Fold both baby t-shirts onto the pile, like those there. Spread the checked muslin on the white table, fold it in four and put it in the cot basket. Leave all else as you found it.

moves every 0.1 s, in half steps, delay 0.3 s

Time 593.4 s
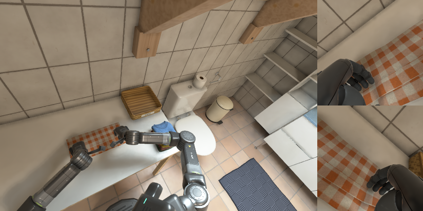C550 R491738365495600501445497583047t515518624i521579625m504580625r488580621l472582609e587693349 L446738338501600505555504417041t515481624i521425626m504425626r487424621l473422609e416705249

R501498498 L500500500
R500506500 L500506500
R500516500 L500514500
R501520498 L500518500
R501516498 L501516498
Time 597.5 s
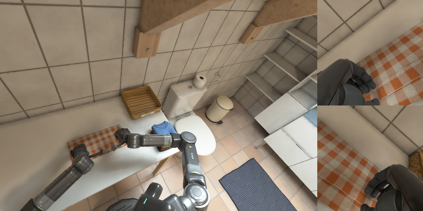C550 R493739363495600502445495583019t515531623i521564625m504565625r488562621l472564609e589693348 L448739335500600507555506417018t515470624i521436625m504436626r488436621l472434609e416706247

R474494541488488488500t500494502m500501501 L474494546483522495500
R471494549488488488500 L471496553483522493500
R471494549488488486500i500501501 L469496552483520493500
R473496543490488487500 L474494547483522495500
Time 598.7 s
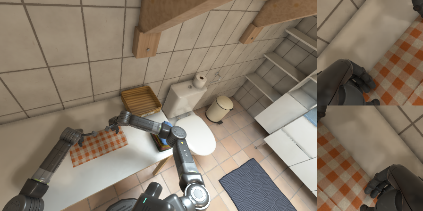C550 R483738378514598485432521570020t515529625i521564626m504564626r488565621l472566609e571687351 L438738352506598480526479406020t515471624i521436625m504436626r488435621l472434609e420696263

hold
L501500498
hold
R501498498
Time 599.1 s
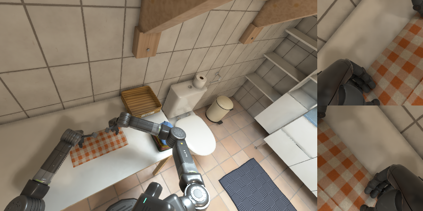C550 R483741378514598485432521571020t515529625i521564626m504564626r488565621l472566609e571689350 L438742352506598480526479406020t515471624i521436625m504436626r488435621l472434609e420697262

hold
R502498496 L502498496i501500500
R506498492 L506498490
R511498483 L511498483
R514498478499500497500e512494503 L516498478498500499500
R517498475 L516498477
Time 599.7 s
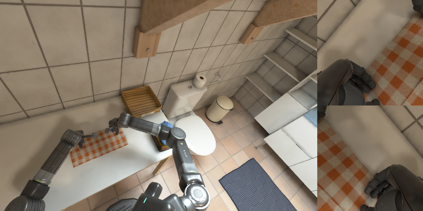C550 R484742378514598485432521571020t515529625i521564626m504564626r488565621l472566609e571689350 L438742352506598480526479406020t515471624i521436625m504436626r488435621l472434609e420697262

R518496473 L518498473496500498500
R519498469496500498500 L519498471
R519498469 L522498468i499500500e492498488
R522498468 L522498468497500501500e490498487
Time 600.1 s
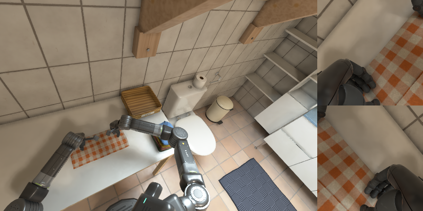C550 R487742374515598485433522571020t515529625i521564626m504564626r488565621l472566609e574688351 L441742347506598479526479406020t515471624i522436625m504436626r488435621l472434609e419698260

R524498464499500497500 L523498466496500500500
R524498464497500497500 L524498464496500498500
R524498464 L524498463496500498500
R524498463496500498500 L524498463
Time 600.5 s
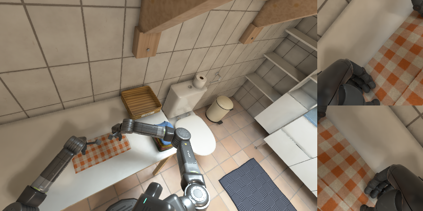C550 R491742366516597483433523570020t515529625i521564626m504564626r488565621l472566609e579689351 L446742340506597477526477406020t515471624i521436625m504436626r488435621l472434609e417699256

R525498461497500497500 L524498463496500498500
R525498461 L524498463496500498500i501500500
R524498463497500497500 L524498463496500498500
R524498463 L526498463496500498500
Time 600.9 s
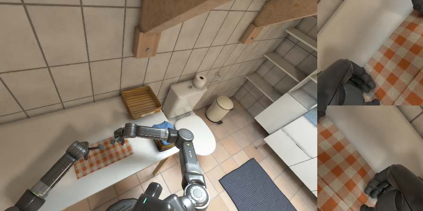C550 R496742360517597481433525570020t515529625i521564626m504564626r488565621l472566609e583690350 L450742334506597476526475407020t515471624i521436625m504436626r488435621l472434609e416700254

R524498463e518496499 L526498463
R524498463496500498500 L524498464496500500500
R523498466 L522498464
R523498466497500497500 L523498466496500498500i499500500
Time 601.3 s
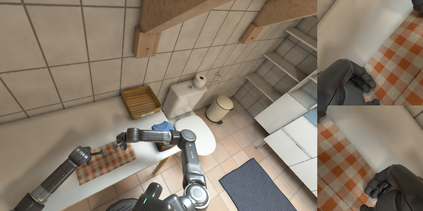C550 R501742352519596480434527570020t515529625i521564626m504564626r488565621l472566609e587690350 L456742326508596474526473407020t515471624i521436625m504436626r488435621l472434609e415702251

R520498467 L522498468
R519498469 L521498472498500499500
R518498473498500499500 L518498473498500499500
R517498475 L517498475
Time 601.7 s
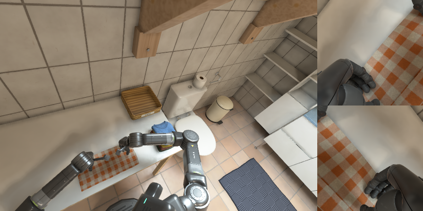C550 R506742344521595479434530569020t515529625i521564626m504564626r488565621l472566609e591690349 L461742318508596472526470408020t515471624i521436625m504436626r488435621l472434609e415703248

R514498478499500497500 L515498476498500499500
R512498481499500497500 L513500479
R507498488 L507500488498500499500
hold
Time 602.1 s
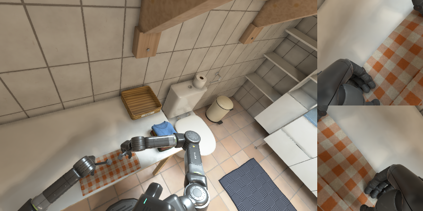C550 R509742340521595478434530569020t515529625i521564626m504564626r488565621l472566609e593691349 L464742314508595471526470408020t515471624i521435625m504436626r488435621l472434609e415704247

R501498498 L501498498i501500500
hold
R502498496
R503498493 L504498495i500500501e497494501
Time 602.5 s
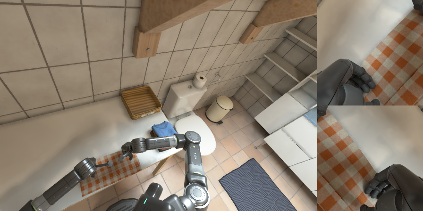C550 R511742338522595477435531569020t515529625i521564626m504564626r488565621l472566609e594691348 L465742312509595470526469409020t515471624i521436625m504436626r488435621l472434609e415704246

R506500490 L506500490
R510500487498500499500 L509500484498500499500
R511498483 L510500482
R512498481 L512500481i500499500
R512498481 L512500481497500501500
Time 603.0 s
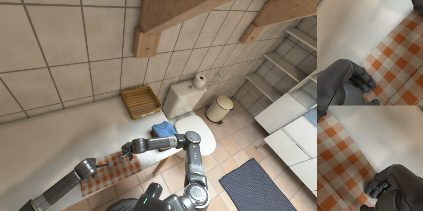C550 R511742337522595477434531569020t515529625i521564626m504564626r488565621l472566609e594691348 L466742311509595470526469409019t515471624i521436626m504436626r488435621l472434609e414704246

R513498479499500497500 L513500479
R513498479 L514500478i500498500
R514498478i500501500 L514500478498502499500
R516498478498500499500 L514500478
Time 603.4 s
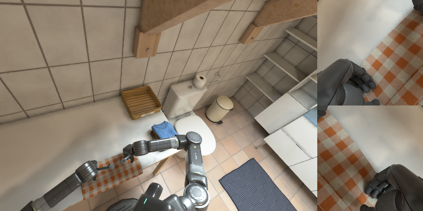C550 R513742334522595477435532568020t515529625i521564625m504564626r488565621l472566609e596691348 L468742308509595469526468409019t515471624i521437626m504436626r488435621l472434609e415704246

R514498478 L516500477498500499500
R514498478e504496500 L516500477
R514500478499500497500 L516500478498500499500
R513498479 L512500481496500498500
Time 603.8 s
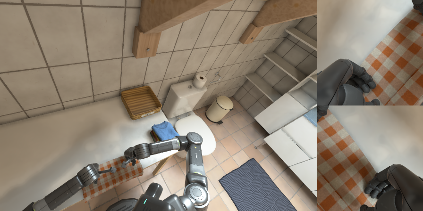C550 R516742329523594476435533568020t515529625i521565625m504564626r488565621l472566609e597692347 L471742304509594468525467409020t515471624i521436625m504436626r488435621l472434609e415705245

R510498480 L512500481
R511500485498500499500 L511500483
R510500487 L509500484
R507498488 L508500486
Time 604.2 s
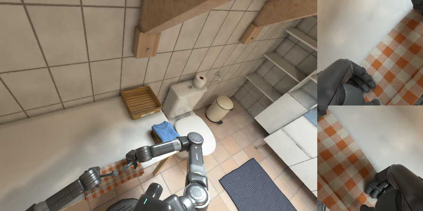C550 R519741325524594475435535568020t515529625i521565625m504564626r488565621l472566609e598691347 L474742299509594467525466410019t515471624i521436625m504436626r488435621l472434609e415706245

R506498492i500499500
hold
L501500498
hold
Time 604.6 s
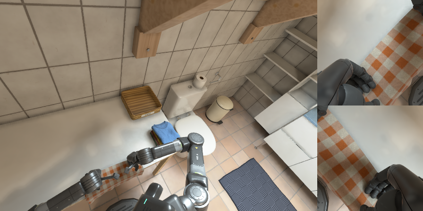C550 R521741323524594474436535568020t515529625i521565625m504564626r488565621l472566609e599692347 L475742297510594466525465410020t515471624i521436625m504436626r488435621l472434609e416707244

Ri500501500 Li500498501
hold
hold
L501500498
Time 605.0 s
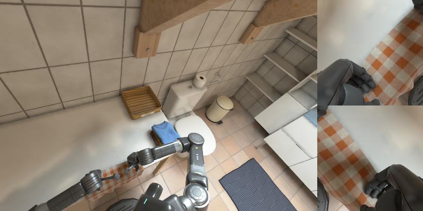C550 R521742322524593474436536568020t515529625i521563625m504564626r488565621l472566609e599692347 L476742296510594466525465410020t515471624i521436625m504436626r488435621l472434609e416707244

hold
hold
hold
hold
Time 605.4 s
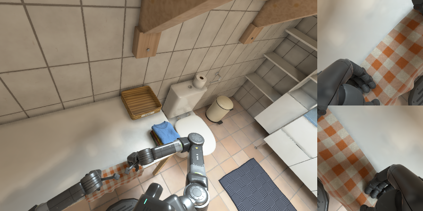C550 R521742322524593474436536568020t515529625i521564625m504564626r488565621l472566609e599692347 L476741296510594466525465410020t515471624i521436626m504436626r488435621l472434609e416707244

hold
hold
hold
Li500498500
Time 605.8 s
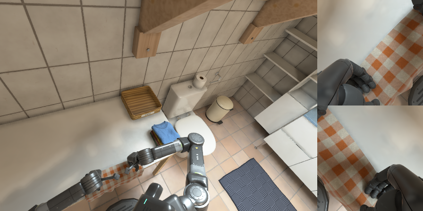C550 R521741322524593474436536568020t515529625i521564625m504564626r488565621l472566609e599692347 L476741296510594466525465410020t515471624i521436626m504436626r488435621l472434609e416707244

hold
hold
Li500499500
hold
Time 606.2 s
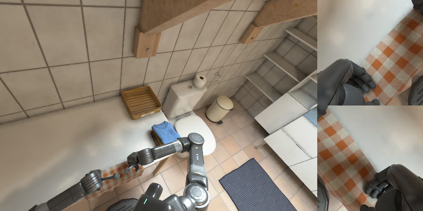C550 R521741322524593474436536568020t515529625i521564625m504564626r488565621l472566609e599692347 L476741296510594466525465410020t515471624i521436626m504436626r488435621l472434609e416707244

hold
hold
hold
hold
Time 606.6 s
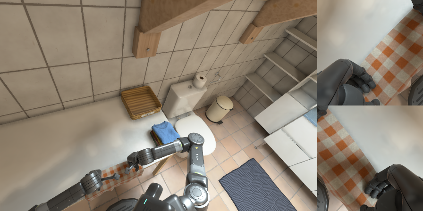C550 R521741322524593474436536568020t515529625i521564625m504564626r488565621l472566609e599692347 L476742296510594466525465410020t515471624i521436625m504436626r488435621l472434609e416707244

hold
hold
R497498503 L497500503
R492498510 L492500510i501499501
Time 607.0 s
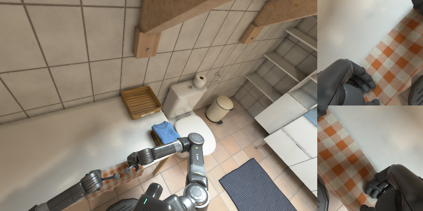C550 R521741322524593474436536568020t515529625i521564625m504564626r488565621l472566609e599692347 L476742296510594466525465410020t515471624i521436625m504436626r488435621l472434609e416707244

R489498515 L489498515
R489500517502500501500 L489498517m500499500
R488500519 L487498521502500501500
R485498520 L484500522i500497501
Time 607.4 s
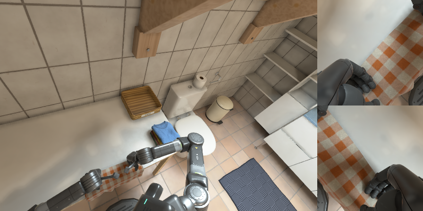C550 R520741324524593474436536568020t515529625i521564625m504564626r488565621l472566609e599692347 L474742298510594466525465410019t515471624i521437625m504436625r488435621l472434609e415707244

R484498523501500503500 L484500522504500502500
R484498523 L484500523
R484498523504500502500 L483498525i499496500
R483498525 L483500525502500501500
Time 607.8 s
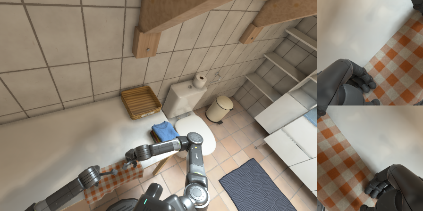C550 R517741328524594475435535568020t515529625i521564625m504564626r488565621l472566609e598691347 L472742302509594467525465410019t515471624i522437625m504436625r488435621l472434609e415706245

R482500527 L481500525504500502500i499496500
R482498527501500503500 L481500525e497488503
R481498525 L483498525
R483498525503500503500 L483498525502500501500
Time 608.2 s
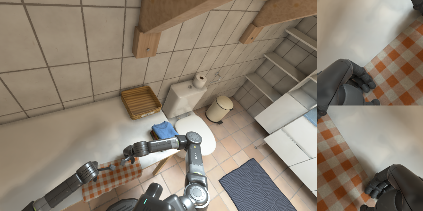C550 R514742333523594476435533568020t515529625i521564625m504564626r488565621l472566609e596691348 L468742307509594468525467409019t515471624i521436625m504436625r488435621l472434609e415705246

R484500523 L484500523i501497501
R484498523 L484500523504500502500
R484498522502500501500 L484500522
R486498522 L484500522
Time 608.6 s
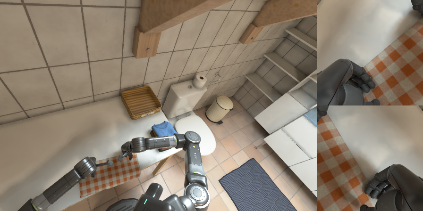C550 R510742339522595477434531569020t515529625i521564625m504564626r488565621l472566609e594691348 L464742313508595469525468409020t515471624i520435625m504435625r488435621l472434609e415703247

R487498521502500501500 L488500519502500501500i500497501
R489498517501500503500e494494504 L489500517
R490498513e494494504 L489500515502500501500
R493498512502500501500e495496502 L491498511
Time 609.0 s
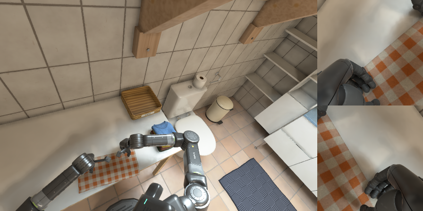C550 R506742344521595478434531569020t515529625i521564625m504564626r488565621l472566609e591691349 L461742318508595471526469408020t515471624i521436625m504435625r488435621l472434609e415703248

R495498507502500501500 L495498507502500501500
R497498501
hold
hold
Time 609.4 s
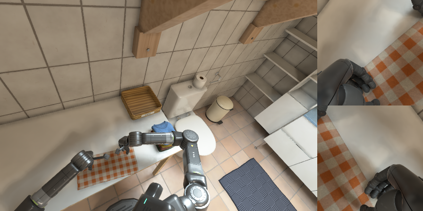C550 R504742347521596479434530569020t515529625i521564625m504564626r488565621l472566609e590690349 L459742321508596471526470408020t515471624i521435626m504435625r488435621l472434609e415702249

R500500500503500499500 L496502505500502500500
R498500499 L490502513499504502500
R498500499503500497500 L487500521500506504500
R497498501503500497500 L485500524500508506500
R497498501505500498500 L487500527500508506500
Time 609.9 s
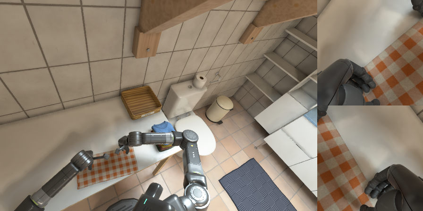C550 R504742347521596480434529569020t515529625i521564625m504564626r488565621l472566609e589690349 L458742322507596472525471408020t515471624i521436625m504435625r488435621l472434609e415702250

R496498500505500498500 L486500529500508506500
R496498498506500496500 L487500531501508507500
R496498498506500496500 L486500533501510507500i500495501
R496498500506500496500i500501501 L487500536501512507500
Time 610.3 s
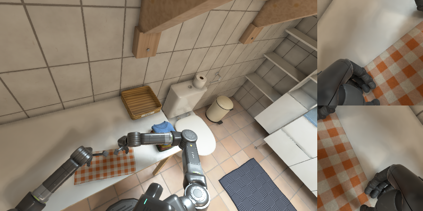C550 R503742348522596482434528570020t515529625i521564625m504564626r488565621l472566609e588690350 L455742327502596471521471406019t515471624i521437625m504435625r488435621l472434609e416700253

R496498500506500496500i500502501 L486500538501512507500
R496500500 L487500540500512504500
R498500499503500499500 L489500541501510503500
R498500499502500501500 L491500542502512501500i501494501
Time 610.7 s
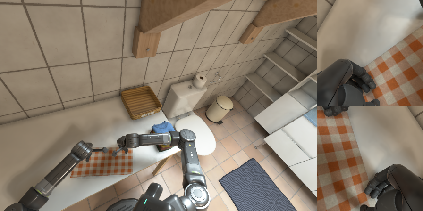C550 R503742348524596486435527571020t515529625i521564625m504564626r488565621l472566609e585690350 L452742334496596472516473405019t515471624i521437625m504435625r488435621l472434609e418699257

R498500499502500501500 L493500543504512502500
R496500498502500501500 L495500543504512502500
R496500498502500501500 L497500542502512501500i500494502
L499500543502514501500
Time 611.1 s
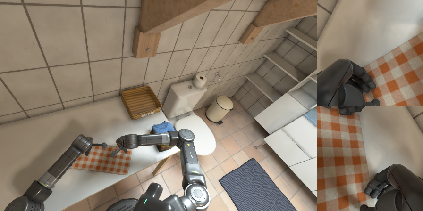C550 R502742348525596488435526572020t515529625i521564626m504564626r488565621l472566609e584690350 L450742342492596472509473404019t515471624i521437625m504435625r488435621l472434609e420697262

R499500497501500503500i501503500 L502500542502514501500e518486529
L505502541502512501500
R500500496502500501500 L507502540503512499500
R498498495502500501500 L509502541503514499500i500494501
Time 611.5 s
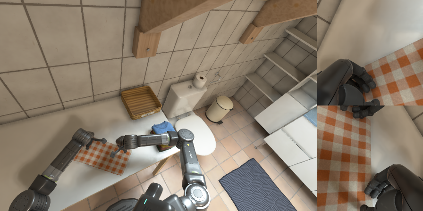C550 R501742349525596489435525572020t515529625i521564626m504564626r488565621l472566609e584690350 L449742351489596475500474403020t515471624i521436626m504435625r488435621l472434609e424696268

R498500495 L510502539503514499500
R500500494502498501500 L515502537502512501500
R500500494i500502501 L518500536502512501500
R500500494501500503500 L518500534502512501500i501493501
